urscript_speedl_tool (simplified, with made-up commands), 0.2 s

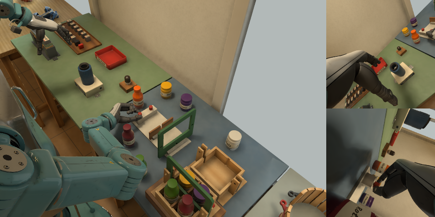R -89 780 665, 88 39 26, -28 -1 96, 3, tips 15 33 124, 16 59 125, 6 44 73. L -410 583 833, 0 100 0, -80 0 -60, 96, tips 15 12 123, 21 -106 124, 4 -106 125. Base. Camera 831, 1 75 67, 100 -1 0

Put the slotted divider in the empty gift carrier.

right: speedl(in_tool([0.000, 0.000, 0.000, 0.00, 0.00, 0.00]), a=5)
right: rq_move(255)
right: set_thumb([0.000, 0.007, -0.004])
right: set_index([0.004, -0.009, 0.001])
right: set_middle([0.000, 0.001, -0.007])
left: speedl(in_tool([0.000, 0.000, 0.000, 0.00, 0.00, 0.00]), a=5)
left: rq_move(0)
left: set_thumb([0.000, 0.000, 0.000])
left: set_index([0.000, 0.000, 0.000])
left: set_middle([0.000, 0.000, 0.000])
set_base([0.000, 0.000, 0.00])
